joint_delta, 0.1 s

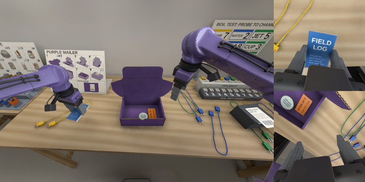R joints 117 48 91 101 -18 -135 59, 462 -191 212, 0 0 -100, 74 -67 0, 80. L joints 155 59 32 116 -34 -97 52, 438 300 107, 0 0 -100, -28 -96 0, 57. Torso joints 652. Base. Head 0 43. Camera 133 0 523, 73 0 -68, 0 -100 0

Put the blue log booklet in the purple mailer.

R502499499499501499501500 L490479510497507513511490 B500500500
